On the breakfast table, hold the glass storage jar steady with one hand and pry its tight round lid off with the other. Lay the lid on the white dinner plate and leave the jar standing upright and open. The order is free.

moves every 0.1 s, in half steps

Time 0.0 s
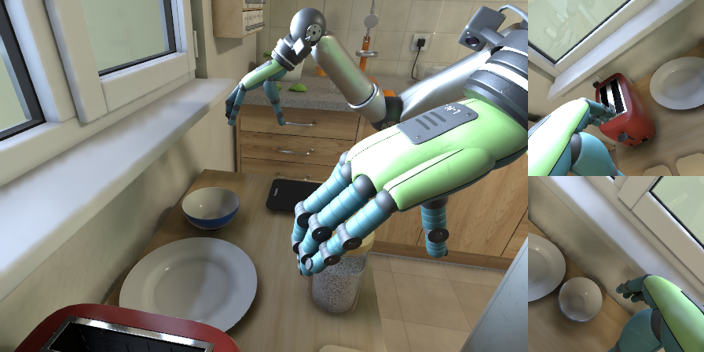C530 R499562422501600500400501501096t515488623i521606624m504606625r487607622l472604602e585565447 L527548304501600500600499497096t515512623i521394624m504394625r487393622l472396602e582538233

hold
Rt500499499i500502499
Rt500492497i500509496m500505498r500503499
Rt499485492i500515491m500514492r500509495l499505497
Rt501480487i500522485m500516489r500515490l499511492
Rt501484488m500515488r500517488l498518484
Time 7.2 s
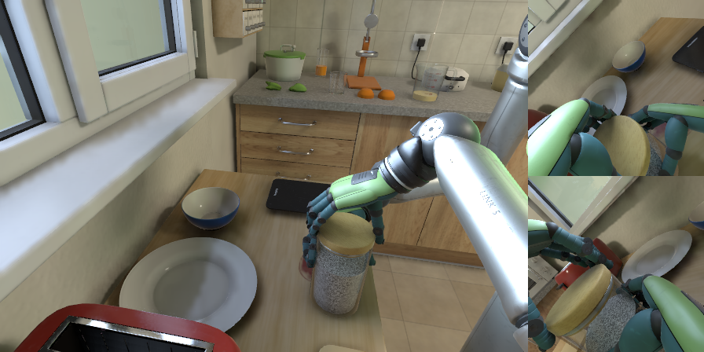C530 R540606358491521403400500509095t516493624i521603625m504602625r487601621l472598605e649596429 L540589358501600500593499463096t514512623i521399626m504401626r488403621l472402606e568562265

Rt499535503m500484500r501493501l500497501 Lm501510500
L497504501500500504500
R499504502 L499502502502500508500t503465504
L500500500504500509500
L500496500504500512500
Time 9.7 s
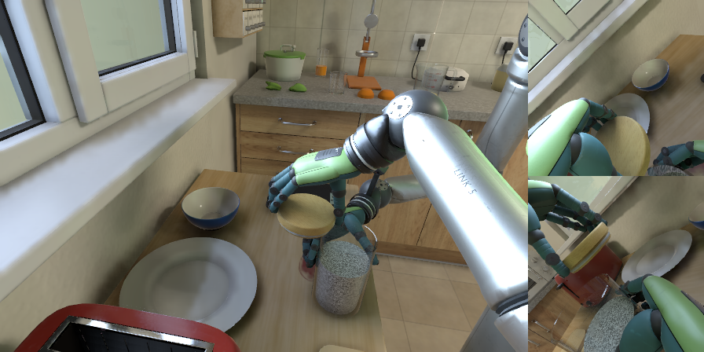C530 R540606358491521403400500509096t515485621i522604625m504603626r488602622l473595607e649596429 L520579359492600505592510463095t514509624i521399626m504399626r487403622l472403606e564557266

Rt500489494i500516490m500513494r500512495l499512493 L400512502501500498500e481482516
R501500503t500487493i500516490m500516491r500515493l499517489 L402518503502500497500e479484520
R501498510t500492495m500512492r500510494l499518487 L404524504502500497500
R503494523r500509494 L404530504501500498500
R503490542 L405536505501500498500
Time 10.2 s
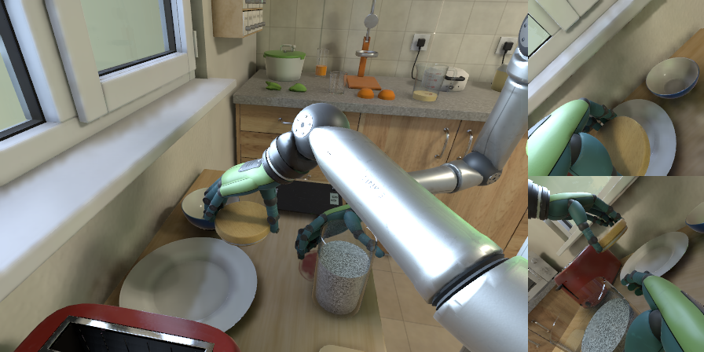C530 R540605362491521403400500509096t515472614i522621615m504621616r488620613l472617593e649596431 L493586361495600506593507463095t514509624i521399626m504399626r487403622l472403606e559553273

R504484559 L412544505501500498500t500469503i500517503m500513500r501505501
R506478570l500501499 L418554504
R507474577 L425566503
R506472570 L437576503
R506474560 L447586503
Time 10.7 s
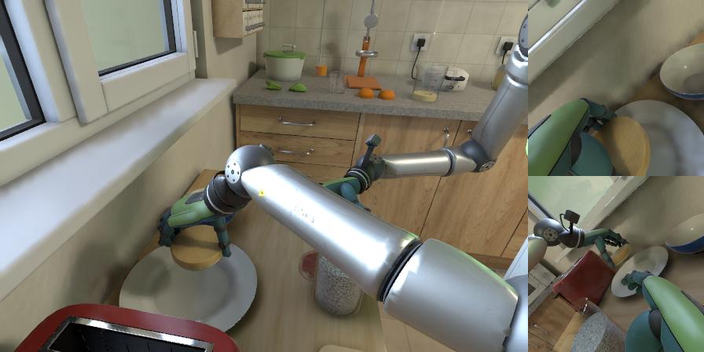C530 R542599381491521403400500509096t515472614i522621615m504621616r488622611l472618591e653592443 L472602362496600507593506463095t514509624i521400626m504400626r488403622l472403606e555554285

R504482540 L461594502e500512547
R501488522 L476594501
R501494510 L488578500
L497558501
L499536502t501470503r500504500
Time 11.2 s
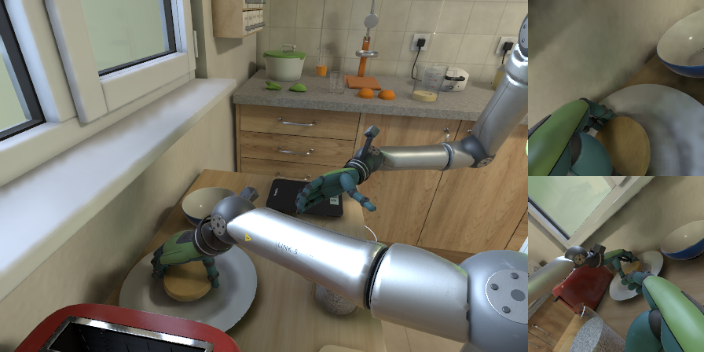C530 R542596385491521403400500509096t515472614i522621615m504621616r488622611l472618591e654590447 L467622362496600507593507463095t514509624i521400626m504400626r488403622l472403606e556558296

L502526501
L502516501
L500510500
hold
L500502500r501505501
hold
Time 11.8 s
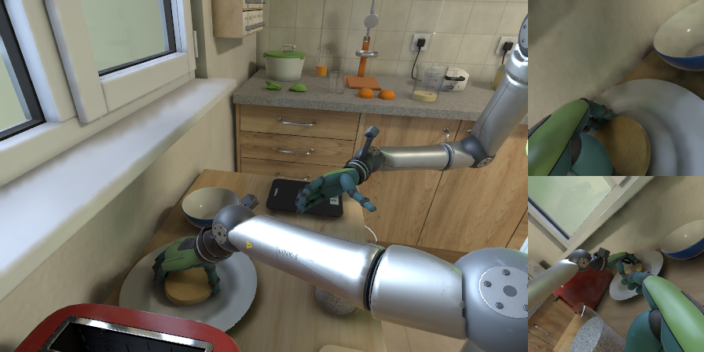C530 R542596385491521403400500509096t515472614i522621615m504621616r488622611l472618591e654590446 L467625362495600507593507463095t515509624i521400626m504400625r488404622l472403606e557559298

hold
Lt500479503i500511502m500509500r500503500
L500504500t500494501i500503501m500503500r500501500
L500502500t500501500i500499500m500499500r500499500
Lt500501500i500499500m500498500r500498500l500499499
L501500498t500501500i500499500m500498500r500498500l500498499
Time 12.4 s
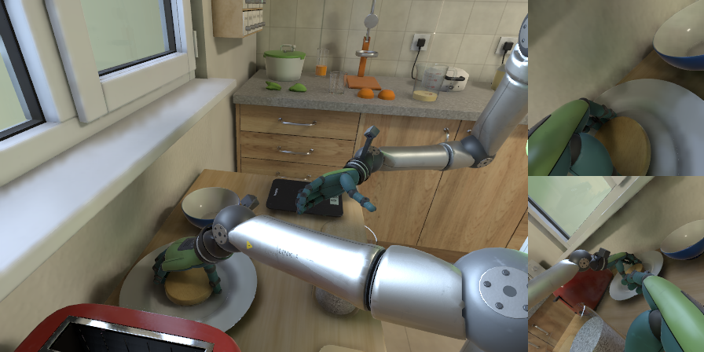C530 R542596385491521403400500509096t515472614i522621615m504621616r488622611l472618591e654590446 L467625362495600507593507463096t515513623i521397625m504398625r487402622l473403606e557559298

L500496500i500498499m500498500r500497500l500497498
L500490500t500504498i500494497m500494499r500492500l500493497
L500482500t500510494i500487493m500489496r500485495l499487492
L501468498i500485493l499487492
L502454501t500504497i500490495r500492496
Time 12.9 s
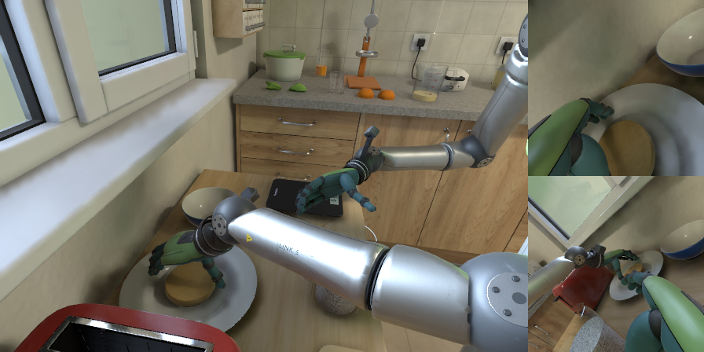C530 R542596385491521403400500509096t515472614i522621615m504621616r488622611l472618591e654590446 L467620362495600507593507463096t515522617i521388622m504387622r487387618l473392600e556559295

L506436501t502499500i500494496l499494496
L511422497t500498501
L515422498e490476463
L517428499t499500500
L515448498
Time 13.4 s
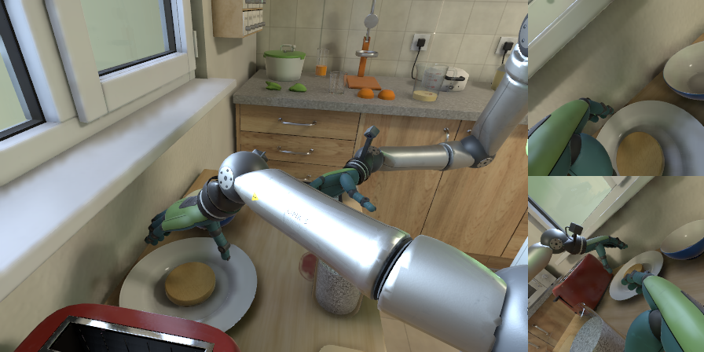C530 R542596385491521403400500509096t515472614i522621615m504621616r488622611l472618591e654590446 L471601361495600507593507463096t515520619i521388621m504386621r487386617l472388597e554554287

L511468497
L506486499
hold
hold
hold
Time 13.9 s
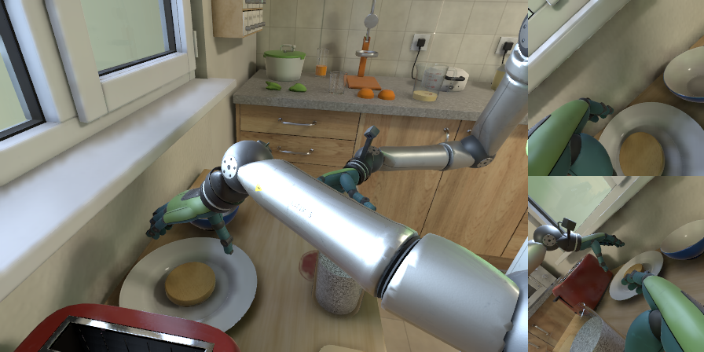C530 R542596385491521403400500509096t515472614i522621615m504621616r488622611l472618591e654590446 L472598361495600507593507463096t515520619i521388621m504386621r487386617l472388597e554553285

hold
hold
hold
hold
hold
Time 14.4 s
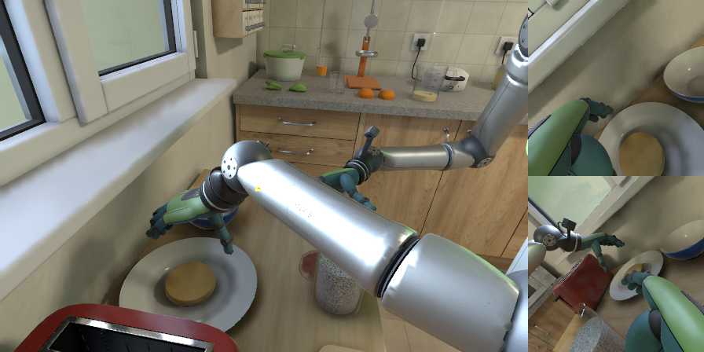C530 R542596385491521403400500509096t515472614i522621615m504621616r488622611l472618591e654590446 L472598361495600507593507463096t515520619i521388621m504386621r487386617l472388597e554553285

done
